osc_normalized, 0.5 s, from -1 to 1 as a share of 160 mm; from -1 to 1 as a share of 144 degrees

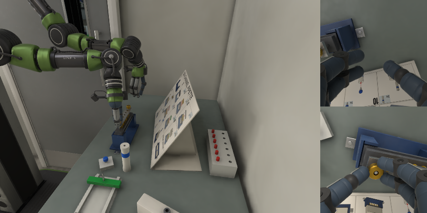R 636 -67 134, -4 12 -99, -33 93 13, 11, tips 0 -14 145, 12 13 146, -12 15 147. L 662 167 154, -4 -13 -99, 32 94 -13, 24, tips 0 21 145, 12 -20 147, -12 -19 146. Base. Camera 885 -650 533, -12 87 -47, 99 14 2

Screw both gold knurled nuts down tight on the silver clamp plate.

[-0.022, 0.008, -0.003, -0.001, 0.001, -0.421, 1.00, 0.000, 0.000, 0.000, 0.000, 0.000, 0.002, 0.000, -0.005, -0.006, -0.020, -0.006, -0.001, -0.001, 0.003, 0.413, 0.63, 0.000, 0.000, 0.000, 0.000, 0.000, 0.000, 0.000, 0.000, 0.000, 0.000, 0.000, 0.000]
